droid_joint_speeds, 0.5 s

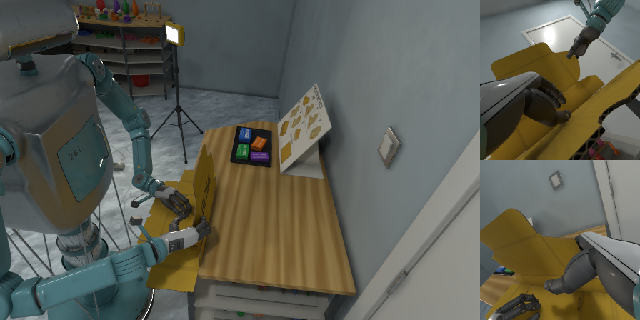R joints 9 31 -17 109 77 -37 28, 463 -103 138, 2 93 -37, 100 0 6, 52, tips 15 13 125, 22 80 125, 4 81 126. L joints 23 31 -79 95 -94 -47 124, 416 11 26, 74 -43 -52, -45 26 -86, 16, tips 16 -33 124, 21 -64 125, 4 -65 125. Torso joints 366. Base. Camera 582 -654 818, 1 79 -62, 99 7 9

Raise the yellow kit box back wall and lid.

[-0.69, -0.41, 0.35, -0.08, 1.10, -0.03, -2.11, 0.47, 0.000, 0.000, 0.000, -0.003, 0.005, 0.000, 0.000, 0.000, 0.000, 0.00, 0.00, 0.00, 0.00, 0.00, 0.00, 0.00, 0.43, 0.000, 0.000, 0.000, 0.000, 0.000, 0.000, 0.000, 0.000, 0.000, 0.000, 0.000, 0.000, 0.000]
